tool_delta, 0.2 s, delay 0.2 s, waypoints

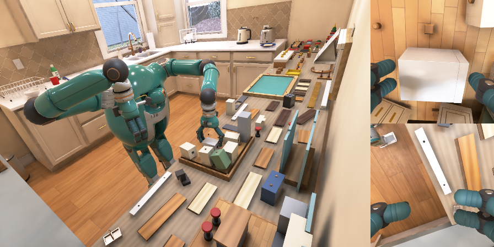R -220 360 554, 0 100 -1, 56 0 -83, 43, tips 0 -31 130, 12 30 131, -12 30 130. L 50 564 759, -2 100 -2, 82 0 -57, 82, tips 0 50 145, 12 -49 147, -12 -49 146. Base. Camera 639, -7 51 86, 99 13 0

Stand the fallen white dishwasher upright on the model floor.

R500500501499501501501t500500500i500500500m500500501 L500499482500500499491t500494500i500504500m500505500 B500501500
